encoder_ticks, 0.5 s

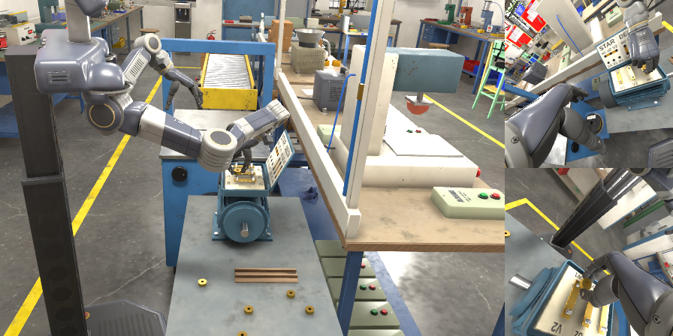R joints 26 74 -75 60 104 -110 -124, 481 -131 1016, 6 15 -99, -94 34 0, 18, tips 15 29 124, 24 63 126, 6 63 125, -10 43 56, -22 42 51. L joints -89 81 51 130 -85 -96 -35, 351 88 1182, 0 0 -100, -100 0 0, 96, tips 15 12 123, 21 -106 124, 4 -106 125, -13 -107 122, -28 -104 102. Torso joints 660. Base. Camera 10 -1350 1631, 36 83 -42, 93 -37 5
2343,2895,1194,2725,3233,798,632,18,15,29,124,24,63,126,6,63,125,-10,43,56,-22,42,51,1039,2974,2625,3527,1077,952,1645,96,15,12,123,21,-106,124,4,-106,125,-13,-107,122,-28,-104,102,660,0,0,2048

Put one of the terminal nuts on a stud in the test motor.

2346,2905,1151,2724,3260,828,621,4,17,44,121,22,54,123,6,58,123,-10,44,56,-21,42,51,1039,2973,2626,3527,1078,952,1645,96,15,12,123,21,-106,124,4,-106,125,-13,-107,122,-28,-104,102,660,0,0,2048
